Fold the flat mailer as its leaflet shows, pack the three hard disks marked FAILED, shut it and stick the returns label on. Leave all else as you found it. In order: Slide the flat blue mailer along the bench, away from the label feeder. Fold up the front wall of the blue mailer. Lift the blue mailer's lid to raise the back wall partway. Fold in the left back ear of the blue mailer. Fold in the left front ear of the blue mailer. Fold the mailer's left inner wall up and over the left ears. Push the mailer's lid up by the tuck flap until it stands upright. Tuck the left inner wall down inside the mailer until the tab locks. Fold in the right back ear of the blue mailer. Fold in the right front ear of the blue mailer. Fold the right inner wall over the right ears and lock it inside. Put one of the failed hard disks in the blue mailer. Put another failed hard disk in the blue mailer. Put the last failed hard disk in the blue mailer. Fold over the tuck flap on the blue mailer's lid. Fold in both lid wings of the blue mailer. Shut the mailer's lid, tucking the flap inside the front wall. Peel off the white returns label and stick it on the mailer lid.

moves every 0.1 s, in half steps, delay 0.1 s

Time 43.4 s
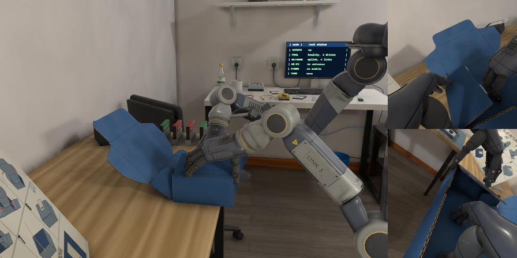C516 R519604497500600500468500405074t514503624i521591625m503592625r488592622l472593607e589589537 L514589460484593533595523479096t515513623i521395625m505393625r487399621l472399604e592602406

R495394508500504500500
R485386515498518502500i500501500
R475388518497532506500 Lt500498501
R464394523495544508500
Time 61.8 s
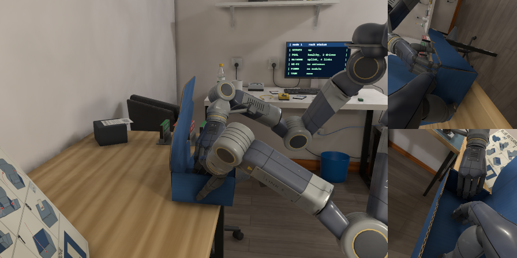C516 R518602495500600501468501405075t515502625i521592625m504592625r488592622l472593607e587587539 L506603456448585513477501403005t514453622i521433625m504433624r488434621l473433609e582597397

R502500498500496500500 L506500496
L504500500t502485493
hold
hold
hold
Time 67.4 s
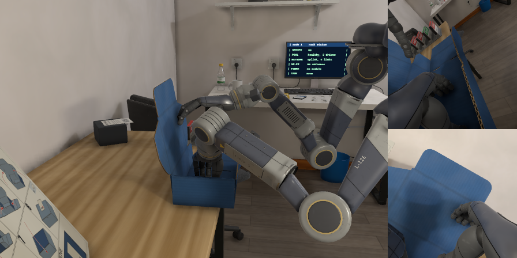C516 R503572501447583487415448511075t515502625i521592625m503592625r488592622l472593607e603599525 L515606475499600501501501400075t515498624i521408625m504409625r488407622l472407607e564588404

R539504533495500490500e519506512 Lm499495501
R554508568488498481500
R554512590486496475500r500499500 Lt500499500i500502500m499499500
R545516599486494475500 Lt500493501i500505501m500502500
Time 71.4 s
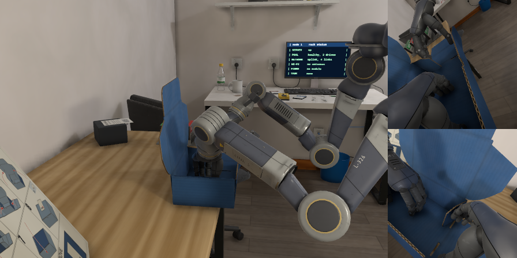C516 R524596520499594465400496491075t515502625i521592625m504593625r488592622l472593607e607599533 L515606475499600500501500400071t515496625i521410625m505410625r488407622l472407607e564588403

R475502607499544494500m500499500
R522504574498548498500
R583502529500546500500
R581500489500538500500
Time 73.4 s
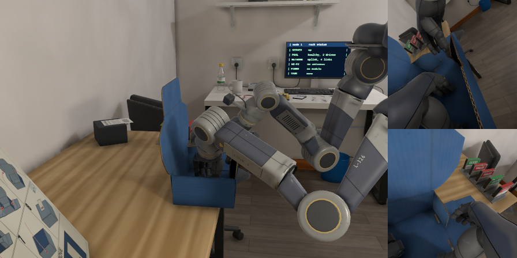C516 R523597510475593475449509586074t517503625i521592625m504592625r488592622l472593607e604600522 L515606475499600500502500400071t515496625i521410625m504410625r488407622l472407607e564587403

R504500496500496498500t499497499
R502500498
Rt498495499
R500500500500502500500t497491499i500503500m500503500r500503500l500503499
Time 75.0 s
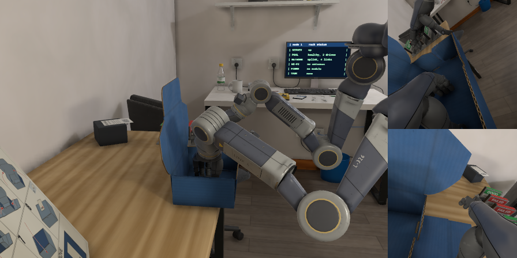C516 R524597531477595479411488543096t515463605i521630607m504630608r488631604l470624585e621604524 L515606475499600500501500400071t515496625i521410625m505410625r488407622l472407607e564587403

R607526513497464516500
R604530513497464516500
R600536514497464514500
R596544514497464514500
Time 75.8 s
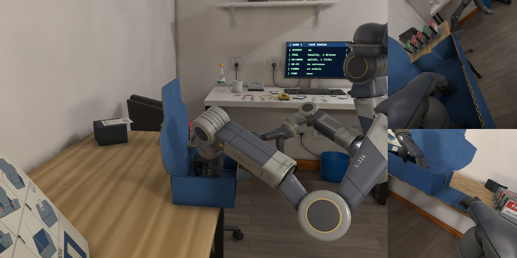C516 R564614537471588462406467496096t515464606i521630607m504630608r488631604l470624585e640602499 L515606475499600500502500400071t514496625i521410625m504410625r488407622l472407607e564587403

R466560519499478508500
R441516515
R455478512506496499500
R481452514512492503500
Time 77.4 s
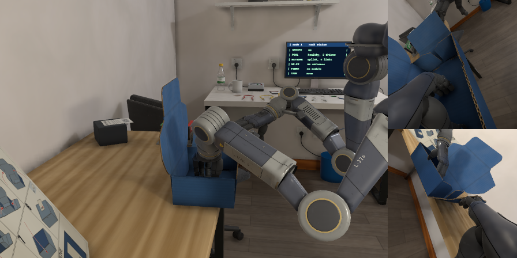C516 R547600544461592491424463446096t515464606i520629607m504631608r488631604l470624584e627604519 L514606475499600500502500400071t515496625i521411625m504410625r488407622l472407607e564587403

R439444489517472509500t500511510m500488510l502489511
R435438471521466510500t500510507i500489508m500488509r500488509l501489509
R444444453523464512500t500507504i500490507m500488508r500488508l501490508e446482555
R451452442523464512500i500490507m500488507r500488507l500489507e452480544
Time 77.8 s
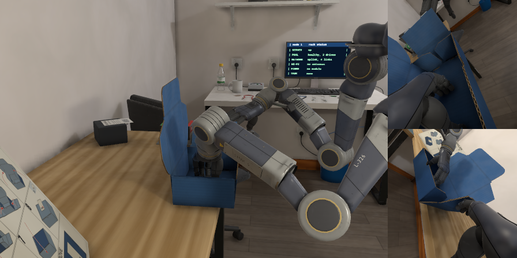C516 R537591541458590494437466430096t515475616i521616617m504618618r488619614l472612596e616602529 L514606475499600500502500400071t515496625i521411625m504410625r488407622l472407607e564587403

R453462438521464510500t500504502i500490505m500488504r500487504l500490506
R453474438521466506500t500505503i500488503m500488502r500488502l500492505
R457484443520470502500t500507504i500490501m500489500r500489501
R463496449518474498500t500508504i500488500m500487500r500487500
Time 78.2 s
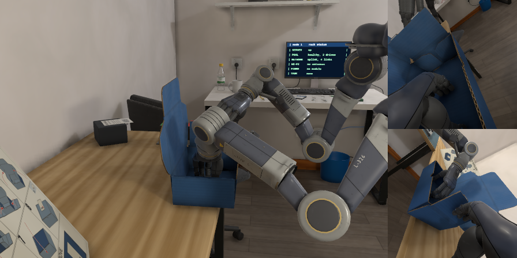C516 R525582527453588497464478410096t515482620i521598626m504601625r488601621l472599605e602596538 L514606475499600500502500400071t515496625i521411625m504410625r488407622l472407607e564587403

R468508453516476497500t500512504i500490500m500488500r500488500l501496502
R470516456513478493500t500512502i500490499m500487500r500488500l501492503
R473522462511482489500i501495500m500488500r500488500l500491503
R475528468509486485500t500512500i501496500m500490500r500490500l500491502
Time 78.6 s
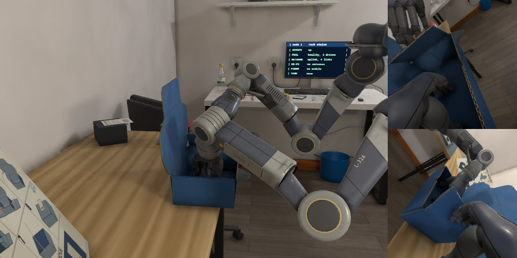C516 R518583517457590499481489402071t515496624i521578625m504585625r488586622l473593608e593591540 L514606475499600500502500400071t514496625i521410625m504410625r488407622l472407607e564587403

R480530474508490481500t500512500m500495500r500495500l500493501
R486532477504494480500t500513500m500497500r500497500l500494500
R490534481502500478500t500512500l500495500
R493536491500502476500t500502500i500500501m500498500l500496500
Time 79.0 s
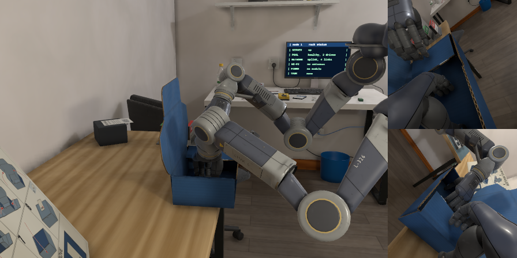C516 R515588512468595500487496401054t515508624i521575625m504578625r488578622l473584609e589588540 L514606475499600500502500400071t515496625i521410625m504410625r488407622l472407607e564587403

R496534502500502478500t500508500i500496500m500497500
R499532508502502478500t501515498i500491499m500495499
R499526510502502482500t500509500i500491499r500491500l500490500
R501518508501502490500t500499500i500504500m500502500r499500500l500499500
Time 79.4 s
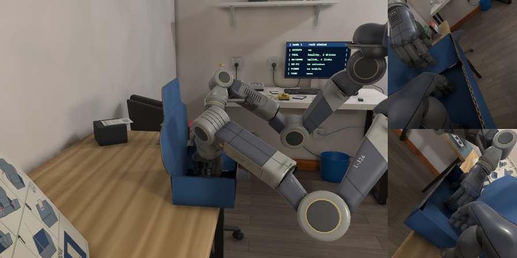C516 R514595512485599501485499401041t515518624i521573625m504575625r488577622l473580609e585586540 L514606475499600500502500400071t515496625i521410625m504410625r488407622l472407607e564587403

R503508506502500496500i500508501m500504501r500502500
Ri500509501l500505500
Ri500504500
hold
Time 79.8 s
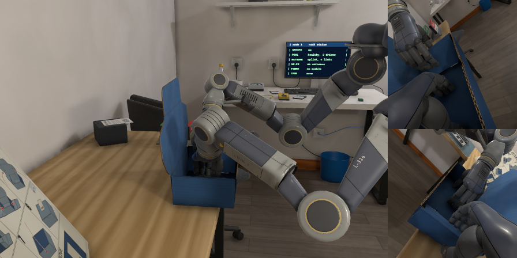C516 R515597512490599502485500401044t515518624i521578626m504577625r487577622l472578609e584585540 L514606475499600500502500400071t515496625i521410625m504410625r488407622l472407607e564587403

Rt500505500i500501500r500495500l500496500
R500508502
R500514502500500498500r500495500
R500516504t500504500r500499500l500496500
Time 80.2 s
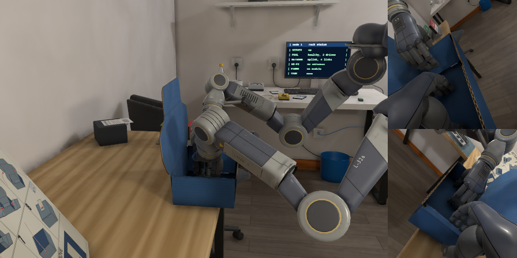C516 R515598513490599502485500401042t515521624i521580626m504577625r488573622l472576609e585585540 L514606475499600500502500400071t515496625i521410625m504410625r488407622l472407607e564587403

R500516504500502496500l500496500
R500516504t500503500r500501500l500496500
R500516504t500503500l500495500
R500516504500500498500t499503500l500495500
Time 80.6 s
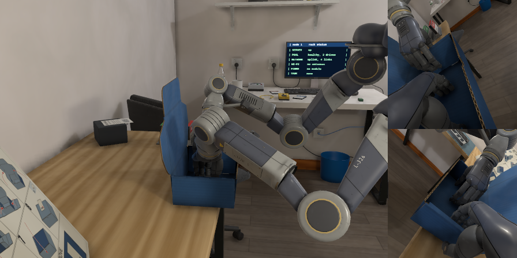C516 R515601514491600501484500401038t516525624i521580626m504577625r488575622l472570609e586586540 L514606475499600500502500400071t515496625i521410625m504410625r488407622l472407607e564587403

R500514502500500496500t499503500l500495500
R500510502t500503500l500499500
Rt500503500
Rt500503500m500501500
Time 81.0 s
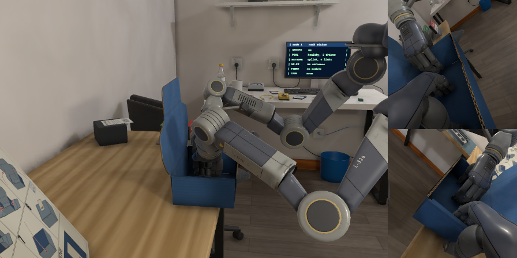C516 R515603514493600501485500401035t515529624i521580626m504577625r488574622l472568610e586586540 L514606475499600500502500400071t515496625i521410625m504410625r488407622l472407607e564587403

Rt500503500
hold
R500500500t500502500
R500498500t500502500
R500496500t500502500
R500494500t500503500
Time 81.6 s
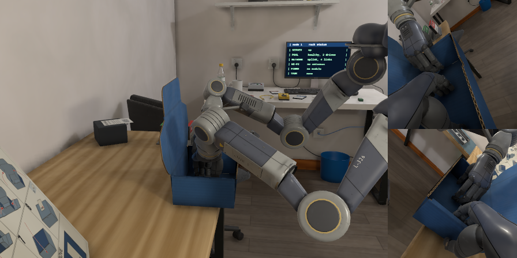C516 R515603514493600501485500401032t515532624i521580626m504578625r488575622l472569610e586586540 L514606475499600500502500400071t515496625i521410625m504410625r488407622l472407607e564587403

R500494500
Rt500503500
Rt500507497i500495499m500497499l501506500
Rt502521491i500487498m500493498r500497499
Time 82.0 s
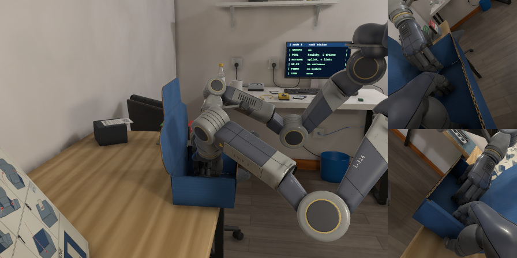C516 R515602514493600501485500401030t515534625i521580626m504578625r488575622l472569610e585586540 L514606475499600500502500400071t515496625i521410625m504410625r488407622l472407607e564587403

Rt504533483i499480496m500489497r500495499
Rt504533483r500495499
Ri499483496m500491498r500495499l500499500
Rl500499500
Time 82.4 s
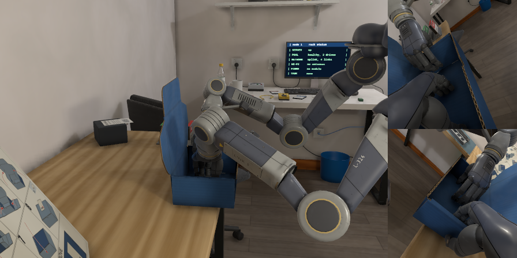C516 R515602515493600501484500401020t515539623i520574625m504574624r487573621l473575610e585586540 L514606475499600500502500400071t515496625i521411625m504410625r488407622l472407607e564588403

Rt504531483m500491498
Rt504532483r501496500
R499494494i500486497m500493499
R499492492r500496500
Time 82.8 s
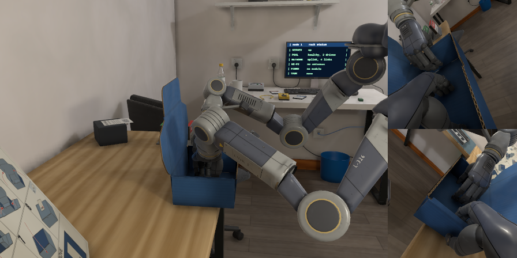C516 R515602515493600501484500401014t515541622i520570624m504570624r488570621l473574610e585586540 L514606475499600500502500400071t515497625i521411625m504410625r488407622l472407607e564588403

R499490490t505530484i500487497m500494499r500496499
R499488490t505530484i500487497m500494499r500496499
Rm500494499r500496499
Rt504529484i500489496m501495498
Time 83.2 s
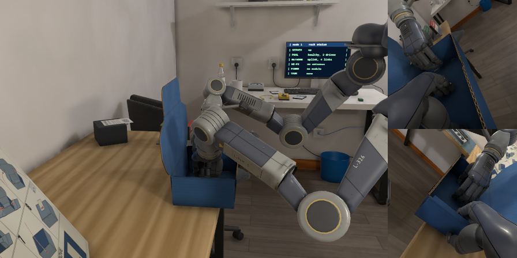C516 R515602515494600502484501401005t516546621i521565624m504566624r488567620l473574610e585586540 L514605475499600501502501400071t515498624i521412625m504412625r488407622l472407607e564588403

Ri499487496m501493498r500496499
hold
hold
R505496494495496531500t503526486i500488496m500494498
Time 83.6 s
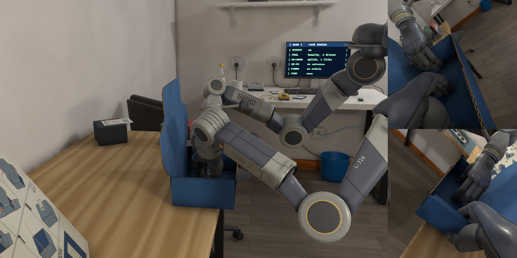C516 R515602515494600502484501401004t516547622i520565624m505566624r488566620l473574610e585585540 L514606475499600501502501400074t515500624i521409625m504411625r488407622l472407607e564588403

R510500495489494557500t502520491i500492498m500496499r500498500
R512502497488492567500t502516493i500495499m500497499
R510506497490492565500t502513494i500496499m500498499l499501500 Lm500497501
R508514495493496541500t501511495i500497499m500498499
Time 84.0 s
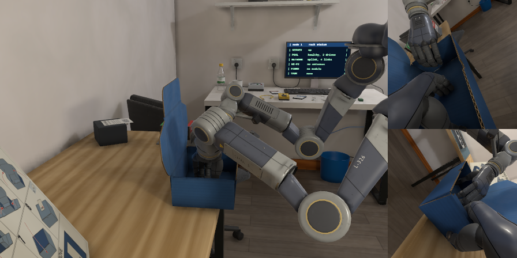C516 R515603515451587493492487401005t515546623i521565624m504566625r487566621l473574610e603597535 L514606475499600501502501400074t514500624i521410625m504412625r488407622l472407607e564588403

R504520496497498514500t501509496i500498499m500499499
R500526496t501508497
R500532496i500499500
R500540496t502509497i500498500m500499500r500499500
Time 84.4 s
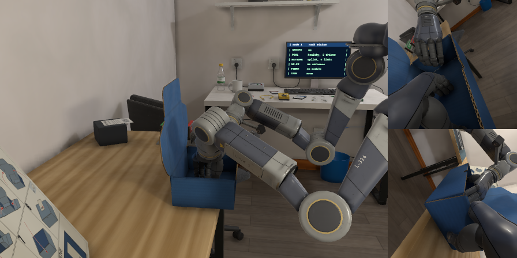C516 R515604515445583492493486401005t514545622i521566624m504566624r487566621l472575610e606599533 L514606474499600501502501400074t514499624i521409625m504411625r488407622l472407607e564587403

R500546496
Rt503509497
Ri500499500 L502518500
Rt504509497
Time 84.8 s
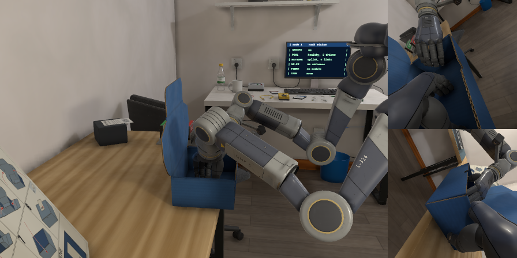C516 R515604514447584492491485402006t512545623i521565624m504566624r487566621l472575610e606599533 L515606474498600500502500400074t514499624i521409625m504411625r488407622l472407607e564587403

hold
L502510500t501495500i500506500m500504500r500512500l500508502
R498530496510498503500 L502474500t501488500i500510500m500506500l500510502
R497518494518500502500 L500430500t502480500i500513500m501508500
R497508494520502504500 L498390500t501477499i500512500m501507500l500504500
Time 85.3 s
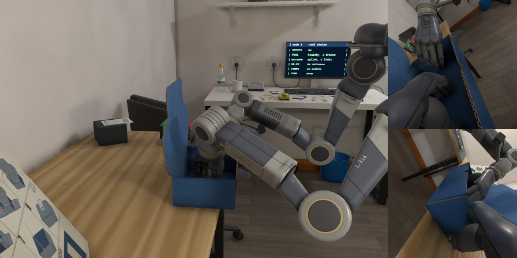C516 R515605514448585493491487401006t512545623i521566625m504566624r487567621l472575610e606599534 L515604474500600500502500400066t515494624i521414625m504413625r488417622l472413609e563587403

R496500496520502504500 L502380500t501480497i500512499m500509499r500505500l500506500
R491500507516502503500i500496499 L502410498t499501500i500505500m500504501r500505500
R493502509 L502462498t499506501m500504501r500505500l500506500
Lm500504501r500504500
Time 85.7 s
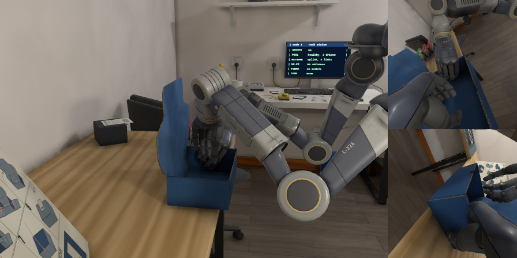C516 R514604515449586504491499400006t514547622i521568625m504567625r487566621l472575610e603598534 L515582474500600499502499400032t516472623i521428625m504423624r488423622l472421609e553577405

Rt500507498 Lt501494499i500503499m500501499
R502498500500500500500 L502498500t501485497i500508499m500502499
Rt500507497 Lt502480495i500511498m500503499
Ri500494499 Lm500504499
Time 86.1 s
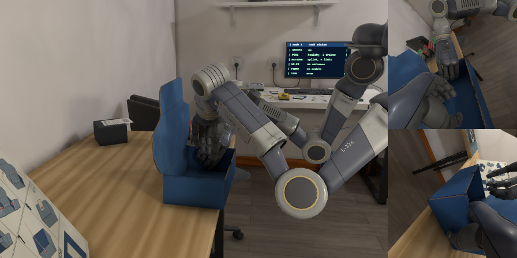C516 R514603516449586504490499400006t514547623i521568625m504567625r487566621l472575610e603597535 L515580474500600499501499400026t516469623i521432624m504425625r488426622l473424609e553577405

Lt501493498i500504499m500505499
Rm500497500 Lm500504500
Lt498521504i500489502m500498501
hold
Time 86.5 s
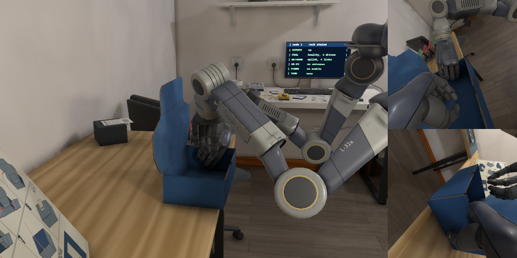C516 R514603516449586504490499400006t514547623i521568625m504567625r487566621l472575610e603598534 L515580474500600499501499400010t517459620i521438623m504431624r488426622l473424609e553577405

Lt499517504m500496501
hold
R497500512 L502492500
R483500536500498500500 L502472500
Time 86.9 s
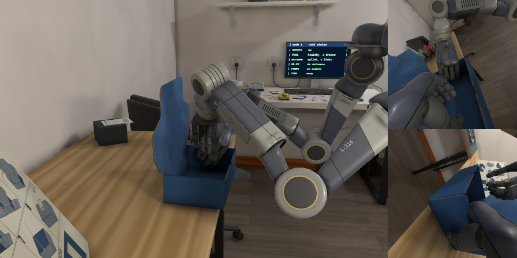C516 R514603516449586504490499400006t514546623i521568625m504567625r487566621l472575610e603598534 L515581474500600499501499400038t515479624i521427625m504427625r488426622l473424609e553577405

R473500557 L502466500
R470500567500498502500 L502480500
R470500567t499508497r500499500
R470500567502498502500
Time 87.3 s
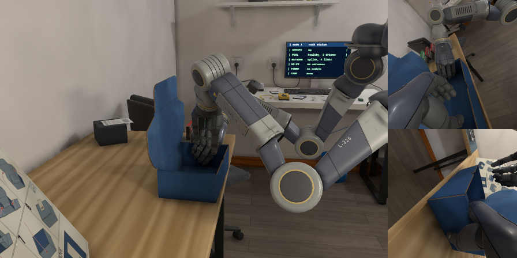C516 R508604528449586503492499400006t514546623i521568625m504566625r487566621l472575610e597593541 L515575474500600499501499400038t515480625i521427625m504427625r488426622l473424609e550574406

R469500565502496500500
R469500561
R471500559500498502500
R475500554
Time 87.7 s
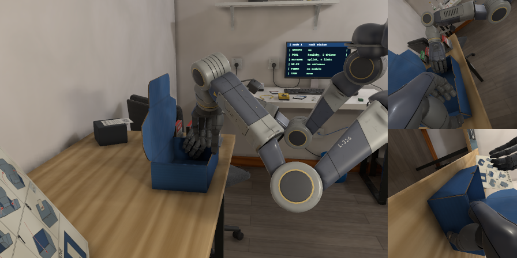C516 R501604541449586502494499400005t514547623i521568625m504566625r487565621l472575610e592587546 L515575474500600499501499400038t515480625i521427625m504427625r488426622l473424609e550574406

R480500546502498502500
R483500538502498502500
R488500527
R495500512
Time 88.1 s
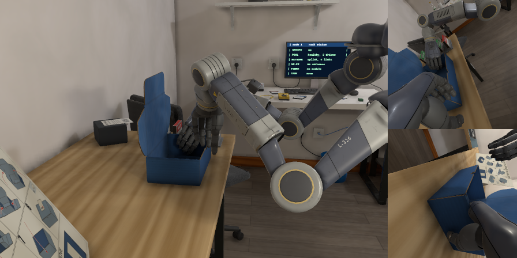C516 R496604551449586501496499400005t514547623i521568625m504566625r487565621l472575610e587581551 L515575474500600499501499400038t515480625i521427625m504427625r488426622l473424609e550574406

hold
hold
hold
Rt499507498i499495499 L504466480511478507500
Rt500502499i500498499m500499499 L506434457519454514500
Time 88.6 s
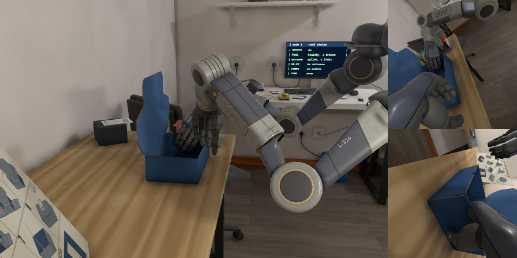C516 R495604553449586502496499400005t514547623i521568625m504566625r487565621l472575610e586580551 L515576474500600499501499400038t515480625i521427625m504427625r488426622l473424609e550574406

R502500500t500499500i500501500m500501500r500501500l500501500 L510436433523444516500
R502496500t500498500i500502500m500502500r500502500l500502500 L513454415523444516500
R506466497t500497500i500503500m500503500r500504500l500504500 L512470405523444516500
R510432497t500496500i500504500m500504500r500505500l500505500 L512482403523444516500
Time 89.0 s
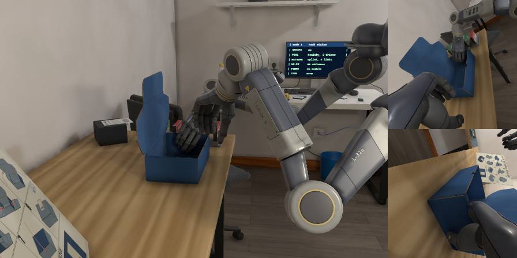C516 R495604553449586502496499400008t514545623i521569625m504568625r487566621l472576610e586580551 L516563461485598513538518409038t515480625i521427625m504427625r488426622l473424609e558581398

R512410497t500479501i500511500m500511500r500511500l500511500 L514492402523444516500
R514404497498504500500t501479501i500508500m500508500r500508500l501506500 L514502406521446516500
R514412503496524498500t501482501i500503500m500503500r500503500l500503499 L511520417521450514500
R517428513494546495500i500497500m500497500r500498500l500497499 L508536431519454512500
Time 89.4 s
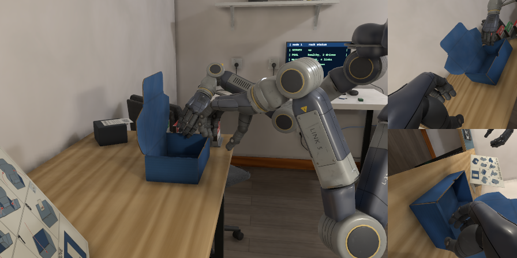C516 R498586553448586502494499400034t514529624i521578625m504577625r487576621l472586610e584576554 L518561441466592520568539438038t515480625i521427625m504427625r488426622l473424609e576594395

R526444526491558493500i500495500m500496500 L506550453517458511500
R533454537491560493500i500496500l500495500 L506552475513464511500
R538464547491562493500l500493500 L505534492507478507500
R542474551489562493500t500499500
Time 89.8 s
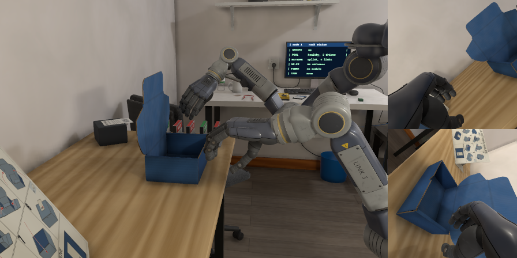C516 R504572560458589518451495413038t515521625i521574625m504574625r487574621l472581609e587578554 L518571429450585519579553470038t515480625i521427625m504427625r488426622l473424609e609605409

R544482550489562493500l500496500
R545488552491562493500 L500502498
R543496553491560493500
R543504553491558493500
